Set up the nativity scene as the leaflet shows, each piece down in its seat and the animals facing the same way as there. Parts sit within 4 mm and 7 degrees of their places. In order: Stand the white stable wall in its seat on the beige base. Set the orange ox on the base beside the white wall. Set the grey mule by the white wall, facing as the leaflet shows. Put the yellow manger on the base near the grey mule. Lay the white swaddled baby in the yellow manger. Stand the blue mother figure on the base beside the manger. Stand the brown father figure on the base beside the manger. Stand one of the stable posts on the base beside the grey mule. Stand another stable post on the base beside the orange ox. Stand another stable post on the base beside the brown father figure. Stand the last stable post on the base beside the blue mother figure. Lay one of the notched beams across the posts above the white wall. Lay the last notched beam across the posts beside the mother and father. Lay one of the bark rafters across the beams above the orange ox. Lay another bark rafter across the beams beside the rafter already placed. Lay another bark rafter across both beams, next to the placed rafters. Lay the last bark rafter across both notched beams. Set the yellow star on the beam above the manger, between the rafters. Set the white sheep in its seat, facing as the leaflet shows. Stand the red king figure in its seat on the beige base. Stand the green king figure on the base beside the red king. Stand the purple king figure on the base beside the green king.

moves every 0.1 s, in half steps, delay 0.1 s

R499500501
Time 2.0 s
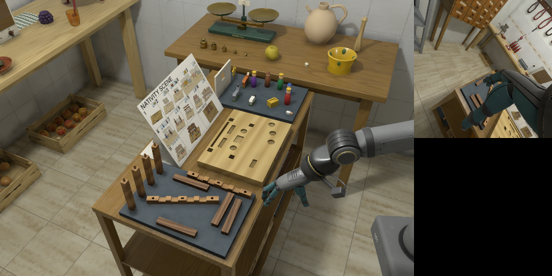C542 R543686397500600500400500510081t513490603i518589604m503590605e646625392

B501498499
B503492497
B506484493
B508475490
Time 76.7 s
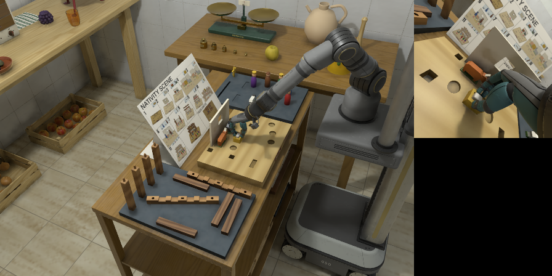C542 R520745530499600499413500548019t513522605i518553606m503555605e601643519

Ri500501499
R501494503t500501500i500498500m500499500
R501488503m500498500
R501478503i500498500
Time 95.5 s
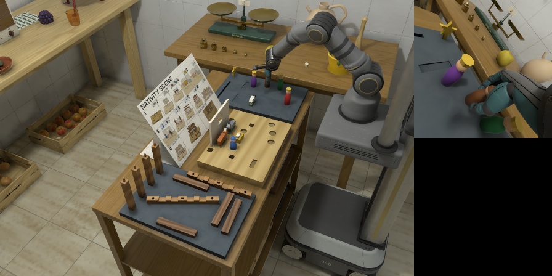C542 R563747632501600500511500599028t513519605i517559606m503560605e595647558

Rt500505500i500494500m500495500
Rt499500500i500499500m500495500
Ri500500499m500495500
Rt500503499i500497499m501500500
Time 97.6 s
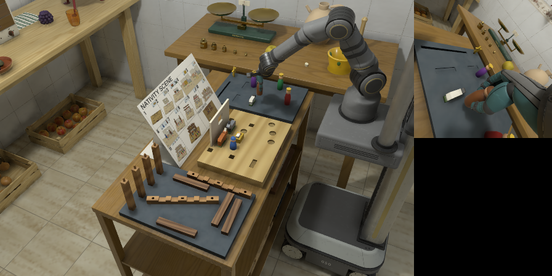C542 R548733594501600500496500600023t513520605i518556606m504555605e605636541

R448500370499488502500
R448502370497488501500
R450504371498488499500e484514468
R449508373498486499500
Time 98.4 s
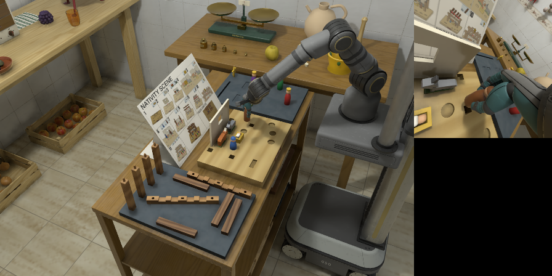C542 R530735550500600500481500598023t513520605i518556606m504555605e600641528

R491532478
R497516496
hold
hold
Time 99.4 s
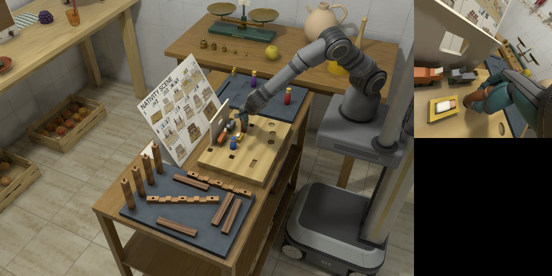C542 R528742544500600500477500597023t514520605i518556606m504554605e597644525

R500508504498500499500
R501510503
R501510503
R501512503
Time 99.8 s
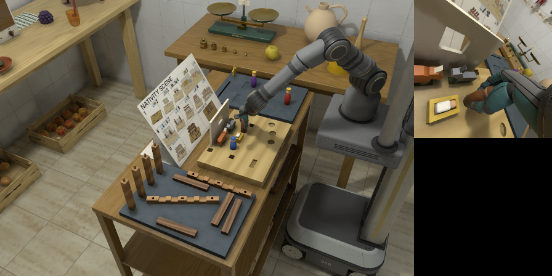C542 R528743544500600499477501597023t514520605i518556606m504554605e596645525

R501512503
hold
hold
hold
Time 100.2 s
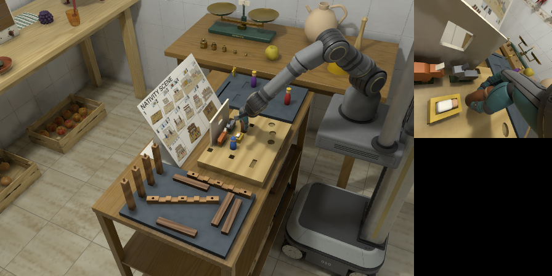C542 R528745544500600499477501597023t514520605i518556606m504554605e596646524

Rt500505499i500496499
Rt500502500i500499500
Rt500499500i500501500m500501500
Rt500499500i500501500m500502500
Rt500498500i500502500m500503500
Rt500497500i500503500m500503500
Rt500495499i500507499m500506500
Rt500495499i500508499m500508500
hold
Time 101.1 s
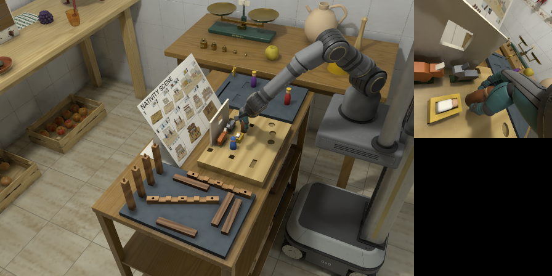C542 R528745544500600499477501597033t513515605i518561606m504560605e595646524

Rt499499500i500503500
hold
R499494502
R499488502
R499472502
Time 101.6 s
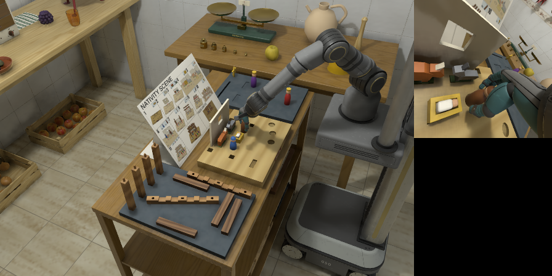C542 R528745544500600499477501597040t513513605i518566605m503565605e595646524

R502456501i499499500
R502440501
R502434501
R501442503
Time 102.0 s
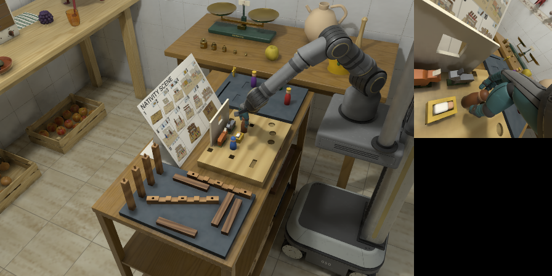C542 R528739544500600499477501597039t513513605i518565605m503565605e598643526

R501456503
R501474503
hold
R499496502
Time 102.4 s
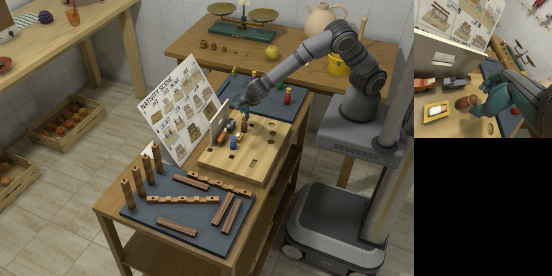C542 R528731544500600499477501597039t513513605i517565605m503565605e602640527

hold
hold
R501492503
R501484503
R501472503
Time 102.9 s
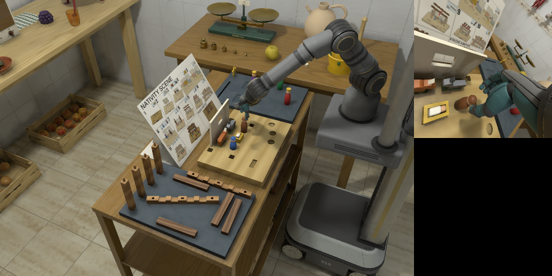C542 R528730544500600499477501597039t513513605i517565605m503565605e602640527

R499466502
R500466500
R500470500
hold
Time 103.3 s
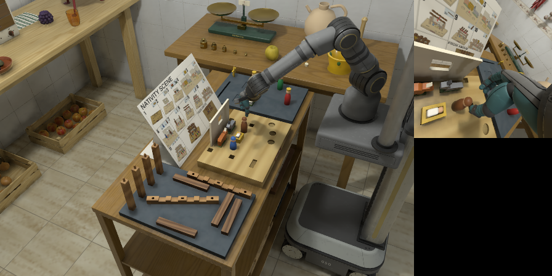C542 R528725545500600499477501597039t513513605i517565605m503565605e604638528

R501490503
hold
hold
hold
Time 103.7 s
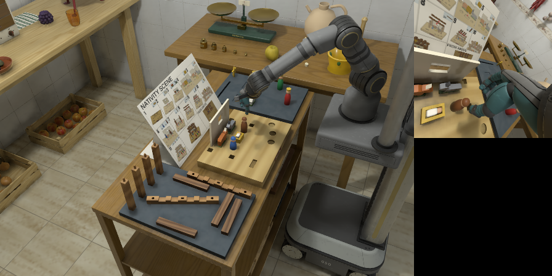C542 R528723544500600499477501597039t513513605i517565605m503565605e605637529

hold
B500504500
B500511500
B500520500
B500529500
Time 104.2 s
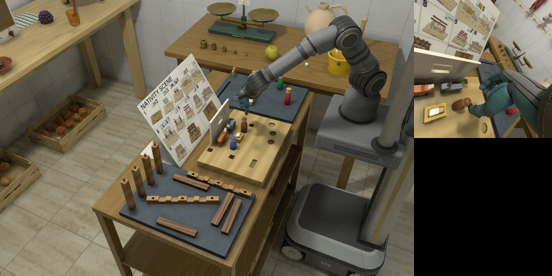C542 R527723542500600499477501597039t513513605i517565605m503565605e604637527

R498500499 B500537500
B500545500
B500552500
B499558500
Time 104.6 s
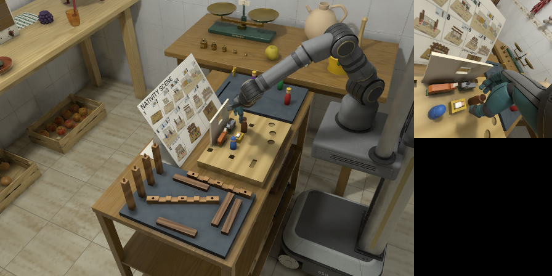C542 R520723529500600499477501597039t513513605i517565605m503565605e598637515

B499563500
B499568500
B500572500
B500575499
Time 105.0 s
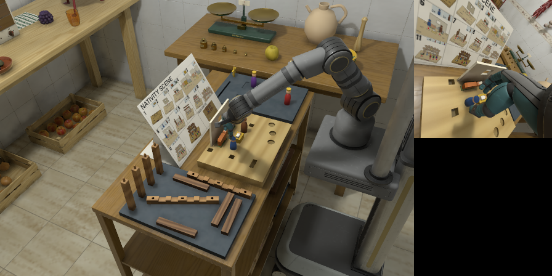C542 R509723505500600499477501597039t513513605i517565605m503565605e587637493

B500577499
B500578500
B499577500
B499575500
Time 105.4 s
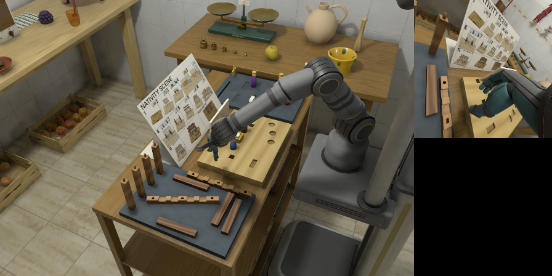C542 R495723478500600499477501597039t513513605i517565605m503565605e573637465

B500573500
B500570500
B500566500
B499561500
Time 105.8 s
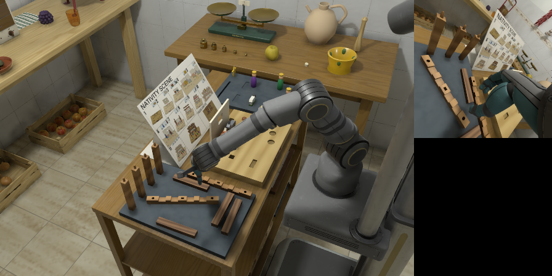C542 R482723452500600499477501597039t513513605i517565605m503565605e560637439

B500555500
B500547499
B500540500
B500532500
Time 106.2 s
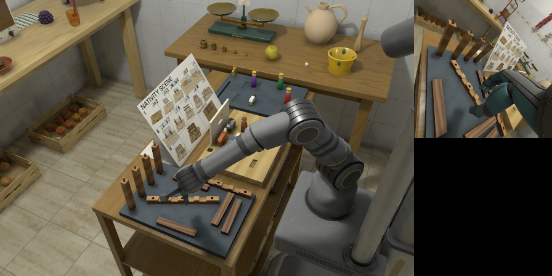C542 R472723433500600499477501597039t513513605i517565605m503565605e550637419

B500524500
B500515500
hold
hold
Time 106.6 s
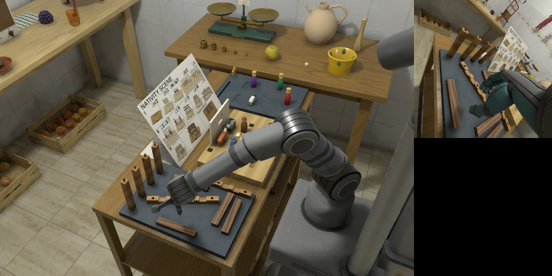C542 R468723425500600499477501597039t513513605i517565605m503565605e545637410

hold
hold
hold
R498496504501494498500t500503500i500498500
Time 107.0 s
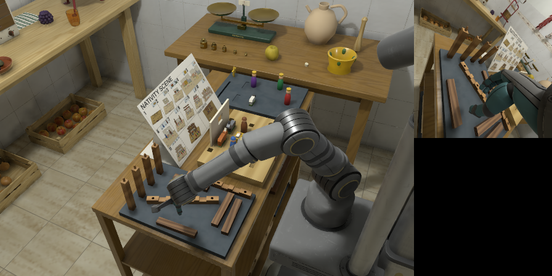C542 R468723425500600499477501597039t513513605i517565605m503565605e545637409

R497492510501488494500t500507499i500495499m500499500
R486484533505472485500t500503500i500498500m500500501
R474480563509460478500t500499500i500501500m500499500
R462476593512454475500m500499500
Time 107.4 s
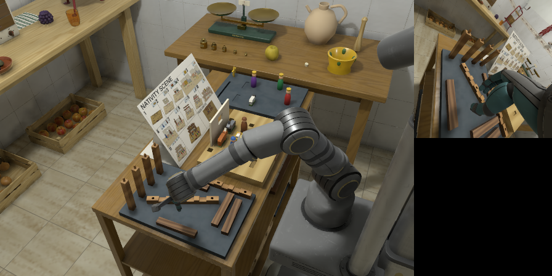C542 R467721428505600501468501595033t513517604i517562605m503565605e545637410

R456476608511454477500t500498500
R455476616512458479500
R454478618513462482500
R453478619514464485500
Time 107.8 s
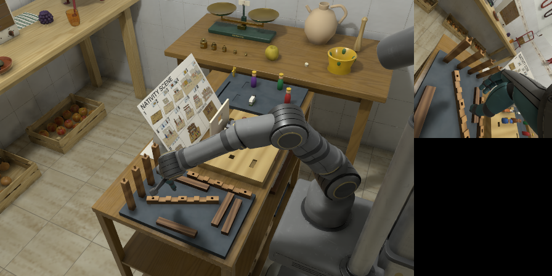C542 R460717446518598511444501583036t512515605i517564605m504564605e542639416

R453480619513464486500
R454480618513464486500
R454480618515464487500
R455482616517462488500
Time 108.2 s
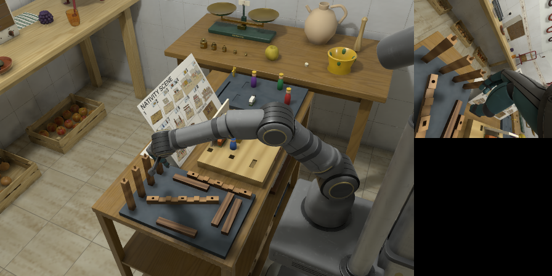C542 R453714466523595523428501570036t512515605i517564605m504564605e536643423

R457484617520462487500
R460488605521458488500
R466494588521458488500
R479504557516468494500
